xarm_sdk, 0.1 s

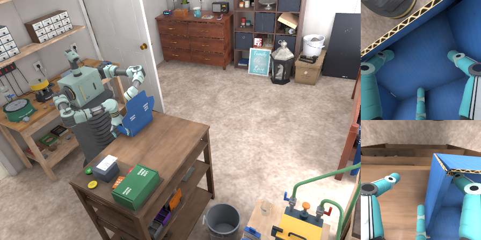R 513 -143 868, 12 -2 -99, 47 88 4, 95, tips 0 -54 147, 51 30 146, -47 27 147. L 525 17 856, 1 -1 -100, 5 100 -1, 114, tips 0 65 146, 57 -33 146, -55 -32 146. Base. Camera 1804 -1106 2053, -49 63 -60, 84 53 -13
right.set_servo_cartesian([512.9, -142.8, 868.4, 177.9, 6.5, 151.5])
right.set_gripper_position(571)
right.move_thumb(0.0, -54.1, 146.9)
right.move_index(50.6, 30.2, 146.4)
right.move_middle(-46.7, 27.4, 146.7)
left.set_servo_cartesian([525.2, 17.0, 856.1, -179.4, 0.4, 177.4])
left.set_gripper_position(681)
left.move_thumb(0.0, 65.5, 145.7)
left.move_index(57.2, -32.5, 145.6)
left.move_middle(-55.1, -31.6, 146.4)
base.move(0.0, 0.0, 0.0)

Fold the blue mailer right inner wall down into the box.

right.set_servo_cartesian([518.7, -150.4, 874.0, 178.8, 7.7, 158.6])
right.set_gripper_position(497)
right.move_thumb(0.0, -54.2, 147.1)
right.move_index(46.6, 24.7, 146.0)
right.move_middle(-46.2, 27.3, 146.7)
left.set_servo_cartesian([524.4, 19.2, 842.9, -179.9, 0.4, 177.2])
left.set_gripper_position(677)
left.move_thumb(0.0, 64.5, 145.9)
left.move_index(55.9, -32.2, 146.4)
left.move_middle(-56.1, -32.2, 146.9)
